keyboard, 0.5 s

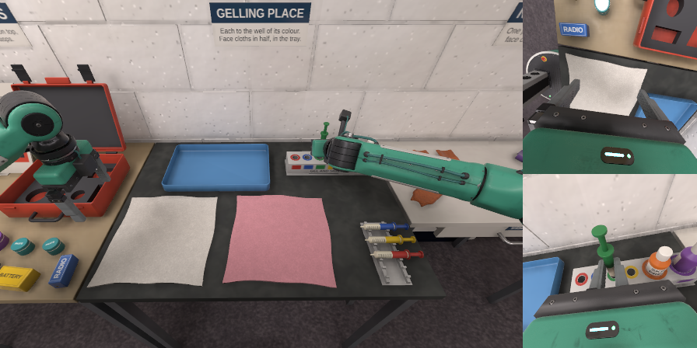R 201 470 621, 0 51 86, 100 0 1, 16. L -392 420 358, 0 100 0, -1 0 100, 110. Base. Head 0 44. Camera 1386, 0 70 72, 100 0 0

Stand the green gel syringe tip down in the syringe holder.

R> f7 w5 x5
